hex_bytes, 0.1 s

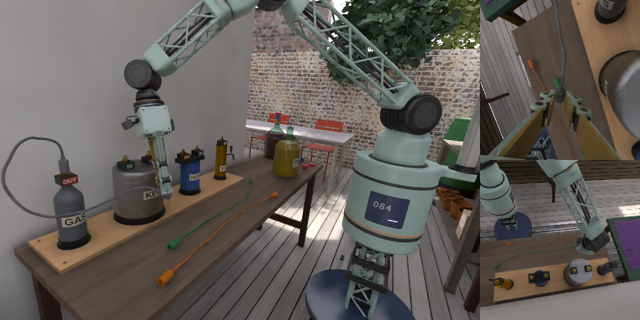R -216 303 702, 23 95 -19, -48 29 83, 21. Base. Camera 1208, 2 27 96, 100 -7 0

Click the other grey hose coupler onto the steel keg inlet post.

83A8057357FC92188EFFF800800800
